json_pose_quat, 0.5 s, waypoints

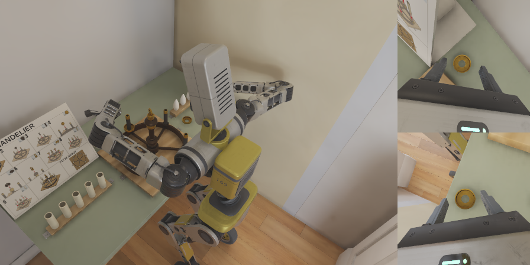R 202 -358 42, -27 39 -88, 82 57 0, 76. L 611 132 69, 38 27 -88, 58 -81 0, 76. Base. Camera -284 627 1147, 36 -57 -74, -79 -61 8
{"right": {"position": [0.202, -0.358, 0.042], "rotation": [0.216, -0.450, -0.859, -0.114], "gripper": 0.076}, "left": {"position": [0.611, 0.132, 0.069], "rotation": [0.074, -0.924, -0.296, -0.230], "gripper": 0.076}, "base": [0.000, 0.000, 0.000]}

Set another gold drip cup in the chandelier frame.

{"right": {"position": [0.202, -0.358, 0.043]}, "left": {"position": [0.615, 0.137, 0.041], "rotation": [0.085, -0.911, -0.331, -0.232]}}
